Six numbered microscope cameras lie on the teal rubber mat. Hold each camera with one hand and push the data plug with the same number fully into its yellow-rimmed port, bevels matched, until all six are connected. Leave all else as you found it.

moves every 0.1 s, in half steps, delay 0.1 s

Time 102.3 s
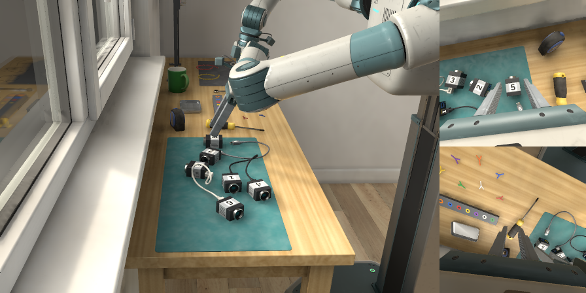C525 R515625625480598494530500405031e565533700 L497639581456590498496500600061e522576497

L503538495
L504546497
L504546497
L504544497
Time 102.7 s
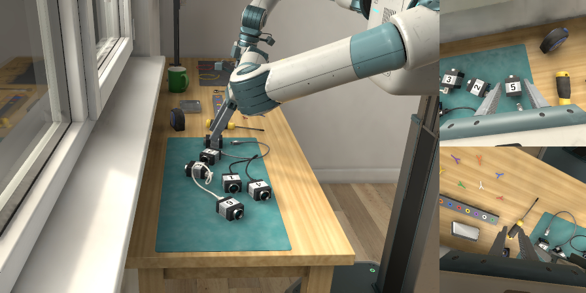C525 R515625625480598494530500405031e565533700 L497644580456590498496500600061e523578497

L501532498
L501522498
hold
hold
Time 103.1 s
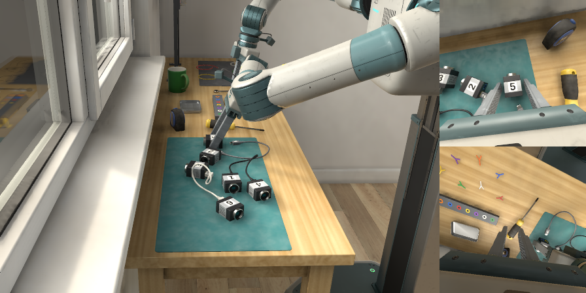C525 R515625625480598494530500405031e565533700 L497650580456590498496500600061e524581497

hold
L503500499500500500460
R501498498 L503500499500500500460
L503500499500500500460
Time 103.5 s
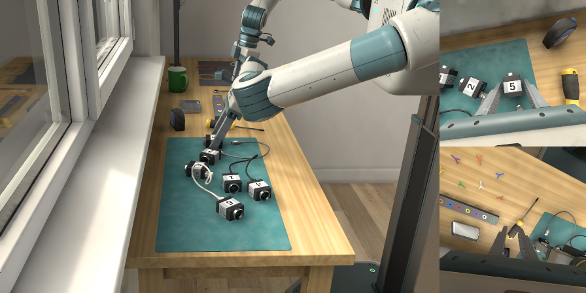C525 R515625625480598494530500405031e565533700 L497651580456590498496500600045e524581497

L503500499500500500490
L503500499500500500490
L503500499500500500490
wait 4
L503488499
L504472497
L501444498502500501500
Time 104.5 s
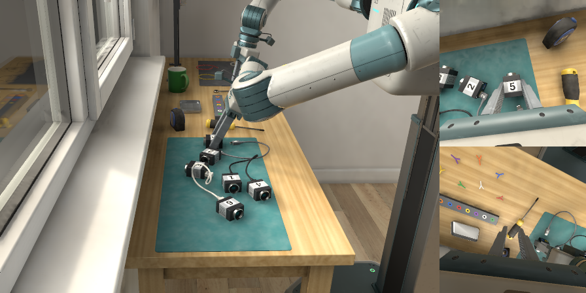C525 R514625625480598494530500405031e565533700 L497651580456590498496500600043e524581497

L502422496504498500500
L503418495517492502500
R503498495 L506430492530484502500
R503502481 L507450490552474500500
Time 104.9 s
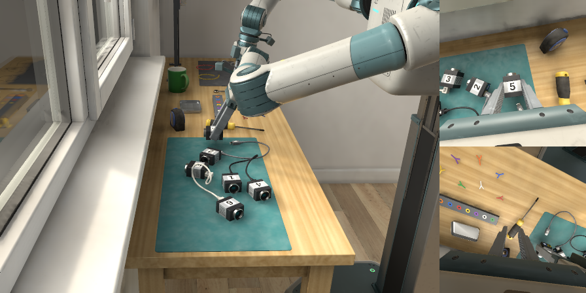C525 R514625625480598494530500405031e565533700 L497642580456590500496498600043e522577495

R504508462 L508466489568466499500
R508518425 L510476485580460494500
R508528389 L511478483584460490500
R511536359e360522397 L513478484585460484500
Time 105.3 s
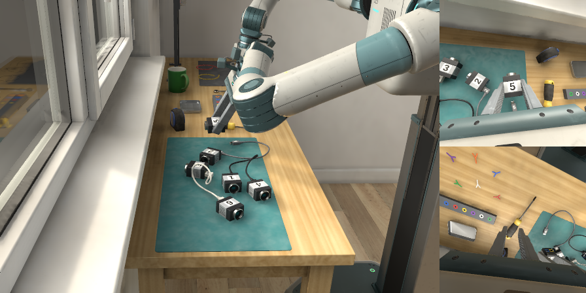C525 R515627621480598494530500405031e561533698 L498635579455587520480469593043e525584481

R512542344 L513478484585464479500
R514542345 L513478484585466475500
R513542358 L514476482586468470500
R512538391 L515476481584470465500
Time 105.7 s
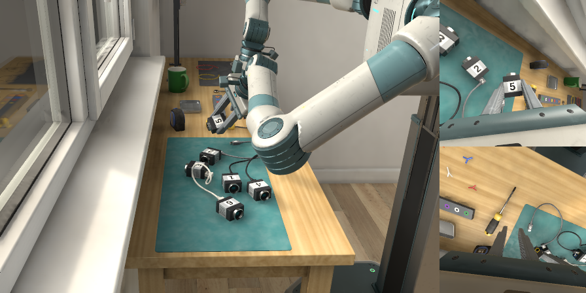C525 R515633599480598495530501405031e540537682 L500633577457577548459436565043e536598462

R509536426 L516474482584474460500
R507528461 L516474482581478457500
R505522482 L517474480581482452500
R501512494 L516474479579486449500
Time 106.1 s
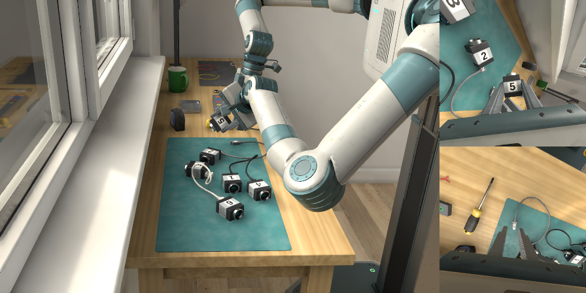C525 R517638585480598494530500405031e529544669 L502629575462559572437427527043e552610448

L514474478574490449500
L510476481561494457500e542500450
L507480483544496467500e522494462
Re496494495 L504486488526498480500e509492478
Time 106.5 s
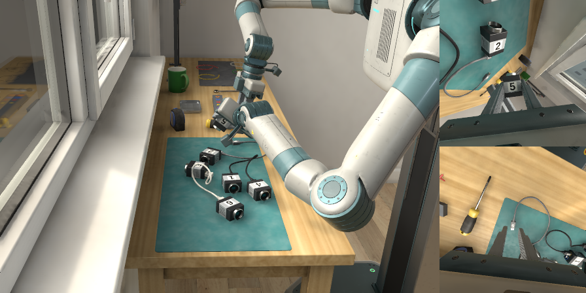C525 R517640584480598494530500405031e528545668 L504626572471537588419442497043e563613438

L503492495515500490500e501494489
Le498496495
L503498499
hold
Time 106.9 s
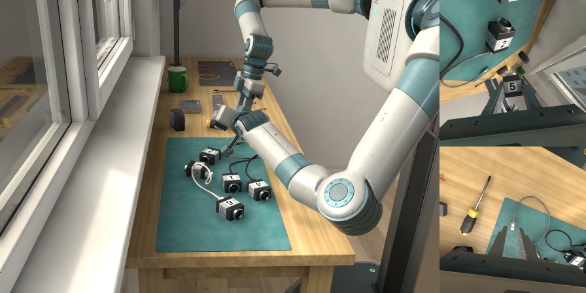C525 R517640584480598494530500405031e528544668 L504625570473529592414450490043e565612435

R503498499
hold
hold
hold
L504496502
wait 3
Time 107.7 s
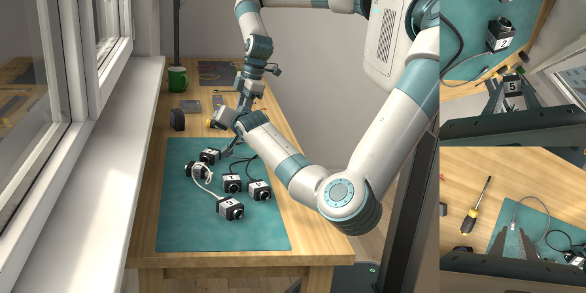C525 R517640584480598494530500405031e528544668 L505625571473528592414450490043e565612435

hold
R503510499
R503522499
R503536499500498500500
R502546501
R502548501
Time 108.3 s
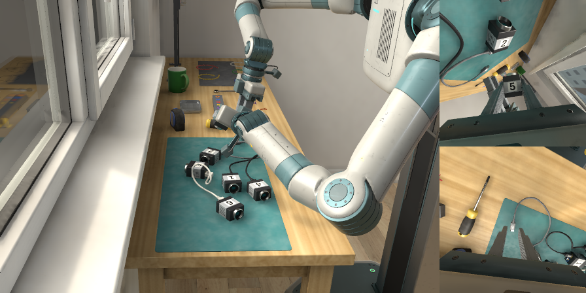C525 R517643584480598494530500405031e528546667 L505625571473528592414450490043e565612435

R502544501
R503532499
R503522499
hold
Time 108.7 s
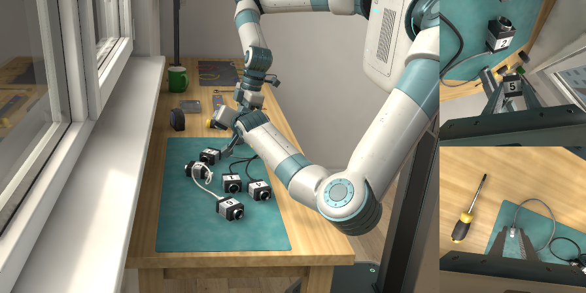C525 R517650585480598494531500405031e528551667 L505625571473529592414450490043e565612435

hold
hold
R502500501500500500469
hold
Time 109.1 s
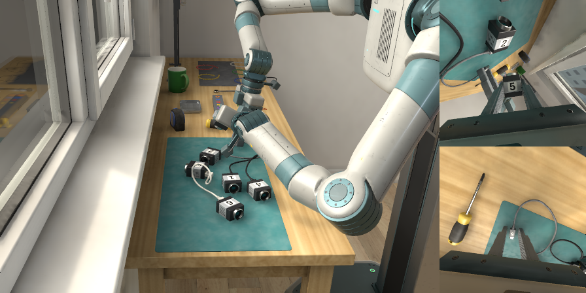C525 R517651584480598494531500405031e528552667 L505625571473528592414450490043e565612435

hold
R501500498
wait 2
R501488498
R501474498
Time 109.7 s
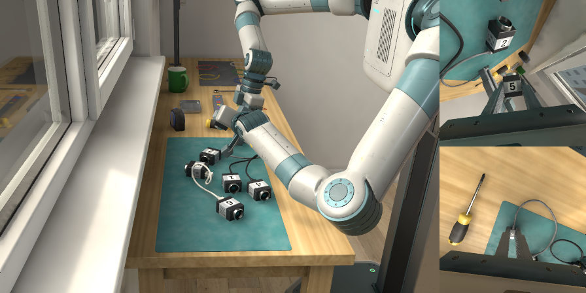C525 R517651585480598494531500405014e528552667 L505625571473528592414450490043e565612435

R503454499497504501500
R503438499495510502500
R504436497482526500500e523470537
R506442497470542498500 L503498499
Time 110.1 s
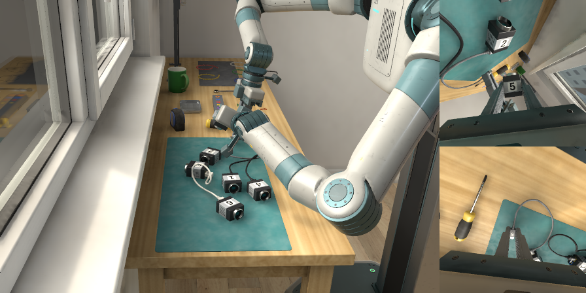C525 R517645585480598493528499404014e529549668 L505625571473528592414450490043e565612435

R506448497455560495500
R509452496446570492500
R509452496440576489500
R510452494437578483500
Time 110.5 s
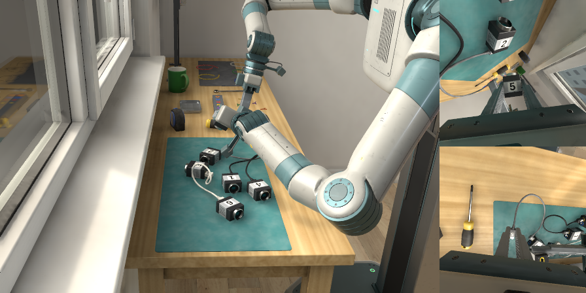C525 R518637584478595478498477403014e537548678 L505625571473528592414450490043e565612435

R507450495437578478500
R507450495435576473500 L503498499
R507450495435574468500e599506570 L509500505501504494500
R509448496433572465500e598500563 L519502512502510488500
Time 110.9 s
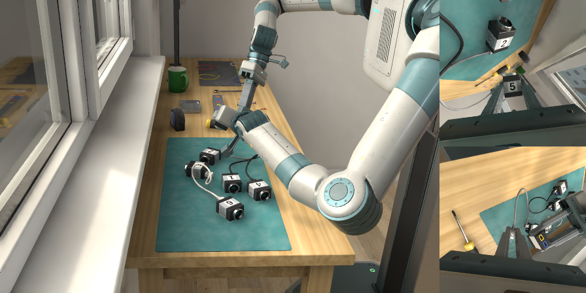C525 R519630583475587458458451424014e552552691 L505625571473529592414450490043e565612435

R512448495433568460500 L534508527501520471500
R512448495433564456500 L549514537502528458500
R511446497433560451500 L561518548499536445500
R509446496431558446500 L570518552498542438500
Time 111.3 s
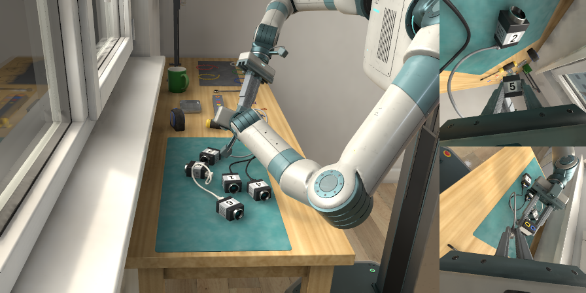C525 R520623583473574439426443464014e567552700 L509627575487531594407464499043e560609436

R511446497431554441500 L573516554495544436500
R511446497434550441500 L575514551493544435500
R508450497439542443500 L564508542490538445500
R508456497445534449500 L551502531491530457500
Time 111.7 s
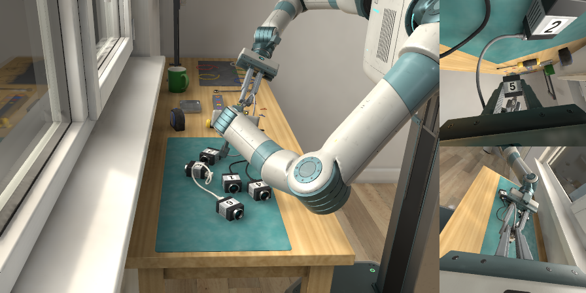C525 R522615582473558423407464506014e578550705 L520630583518533593402496520043e552608445

R505460498453530453500e536510510 L540496523492522469500
R505462498455526456500e537520508 L526488516493516478500
R505464498460522456500e538528509 L516480508497510485500
R507468499461520459500e534530504 L505474503497506492500
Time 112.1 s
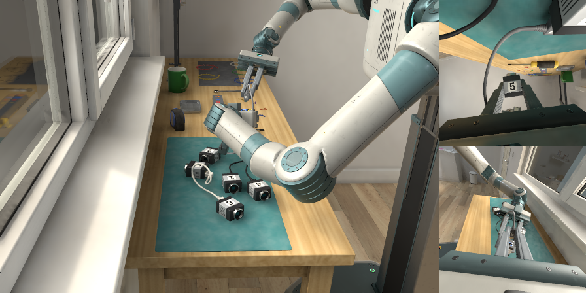C525 R522609583473544414404492526014e584550707 L526630587535532588406514532043e546607454

R508480497467514464500e524530501 L500472500
R508492497474510473500 L499474497
R508504497483506484500 L501482498
R508510497
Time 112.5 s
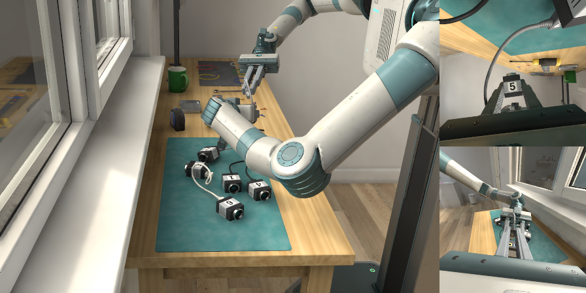C525 R523607583473534410407514533014e589554707 L526626587537532587407517534043e544605455

hold
hold
hold
hold
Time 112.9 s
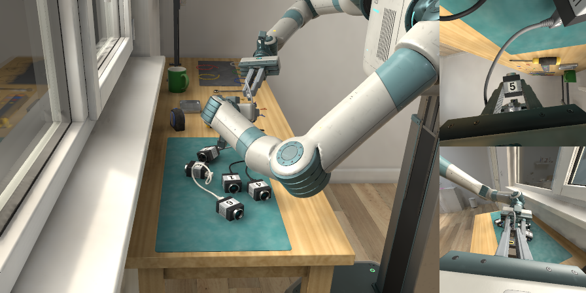C525 R524608583473532409407517533014e590556707 L525625587537532587407517534043e544604455

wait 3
L502498496
hold
hold
R502508501502500505500 L504498497498500495500
R504518505503500508500 L504496497497500489500
R504522505503500511500 L504496497498502487500
R505520503 L504494497
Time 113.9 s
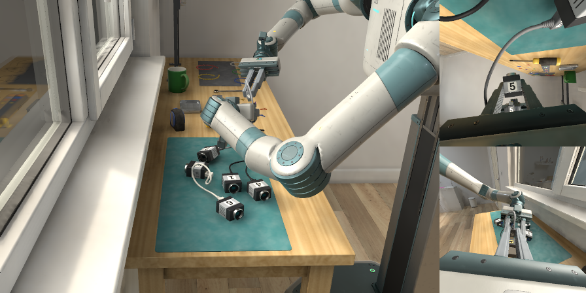C525 R524609583473532409407515533014e590557707 L526626587538532587408519533043e544604455

R505514498502500505500 L504496497498502495500
R503508495 L504496497
R502506492
R503504490 L501492498
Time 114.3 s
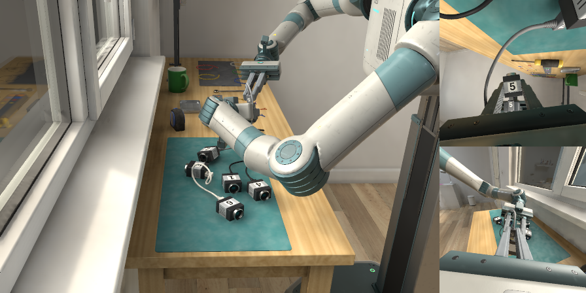C525 R524612583472532409406512533014e591559707 L526626587540532586409523534043e543604456

R509500491
R514500494 L502492501502498501500
R517500498499500497500 L501490503503498504500
R514502498497500492500 L499490502503498506500
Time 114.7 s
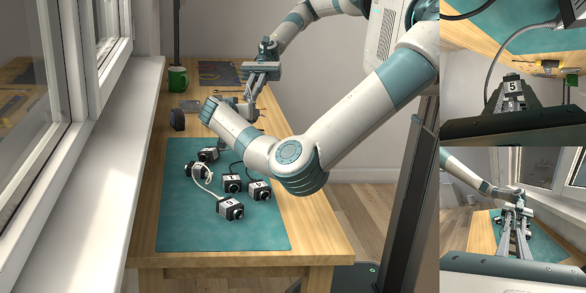C525 R524612583471532410407511534014e591559707 L526626586541532586409523534043e543604456

R508504497497500489500 L497490501504498509500
R503506499498500487500 L495488502504498509500e497494496
R501510498 L494486499
R500512500 L496484500503498504500
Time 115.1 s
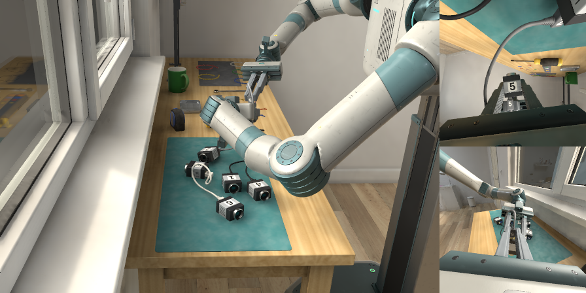C525 R525612583471531409407515534014e591559707 L526625587539532586408519534043e543604455

hold
hold
L500484500
hold
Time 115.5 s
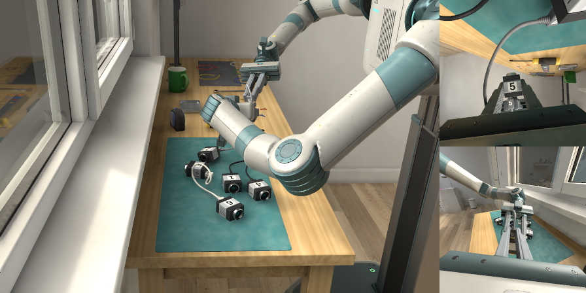C525 R524612583472531409407517534014e591559707 L525625587538533586407517534044e543603455

hold
hold
R506510501
R507510504
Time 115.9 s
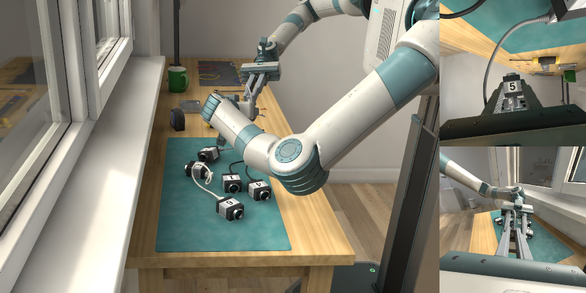C525 R524613583472531409407517534014e591560707 L525624587537533587407517534043e543603455

L502488501
R507510504
R506508501 L501490498
R504506500 L502494496
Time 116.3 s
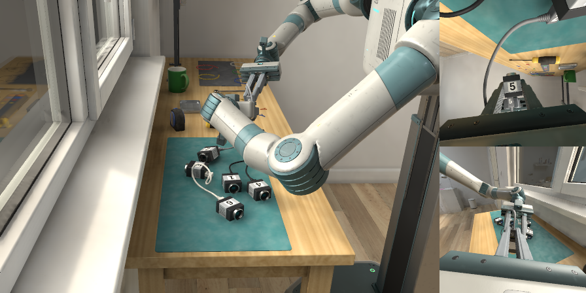C525 R525613583472530409407517534014e591560707 L525624587537533587407517534044e542603455

R504502497 L502498496
R504500497 L504502497
R503498499
R503498499
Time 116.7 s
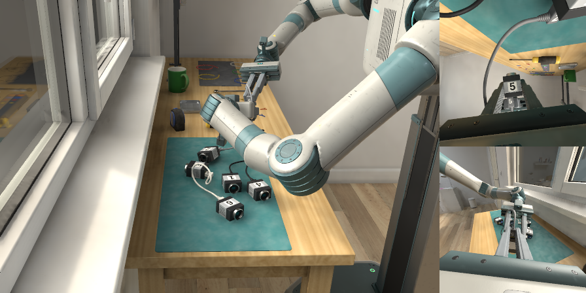C525 R525613583472531409408517534014e591559707 L525624587538532587407517534043e543603455

hold
L502502496
hold
hold
hold
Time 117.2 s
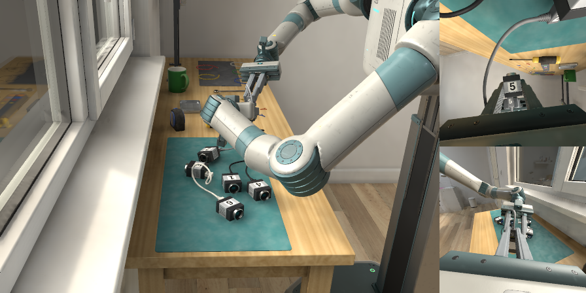C525 R525613583473532409408517534014e591559707 L525624587538532587407517534043e543604455

R501496498500500500514
R502498496
hold
hold
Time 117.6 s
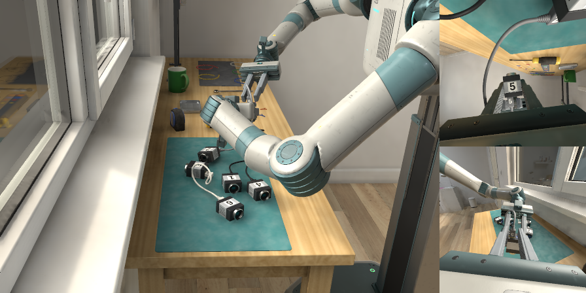C525 R524613583473532409408517534028e590559707 L525625587538532587407517534043e543604455

L503502499
L504508500499500502500
R501498498 L500516500496500507500
L492520498493500517500
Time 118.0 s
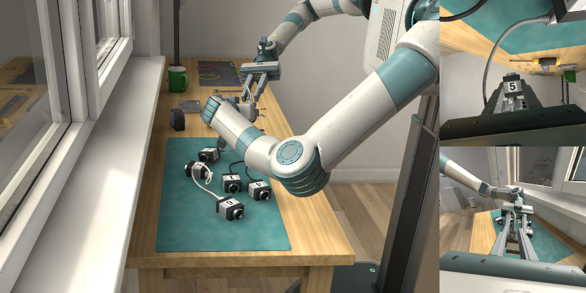C525 R525613583473532409408517534028e590559707 L525626587538532587407517534043e543604455

L474522498485500533500
L457524496476502551500
L443524493468504562500e436420505
L433524490461508570500
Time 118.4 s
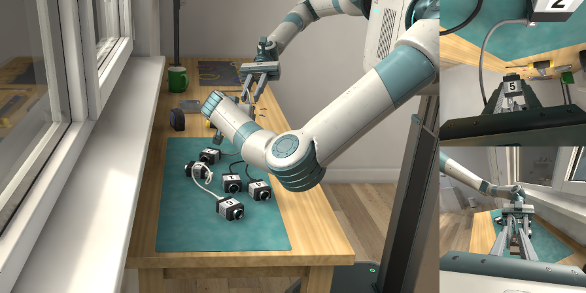C525 R524613583472532409408517534029e590559707 L522630587532545584406504534043e541601455

L427526489458510573500
L423524487454514571500
L422522486450516569500
L421522483447520567500
